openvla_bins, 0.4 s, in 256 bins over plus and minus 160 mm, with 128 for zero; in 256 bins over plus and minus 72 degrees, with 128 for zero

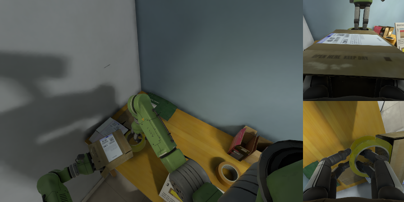R -47 185 723, 0 68 73, -89 33 -32, 11, tips 19 -12 145, 18 15 146, -18 13 146, -18 -13 145. L -212 261 697, 81 -30 50, 57 60 -56, 106, tips 18 62 149, 18 -59 152, -18 -60 152, -18 62 151. Base. Camera 832, 0 -69 -73

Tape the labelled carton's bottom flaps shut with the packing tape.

175 166 107 128 148 149 0 128 128 128 128 128 128 128 128 128 128 128 128 128 128 128 128 128 128 255 128 128 128 128 128 128 128 128 128 128 128 128 128 128 128
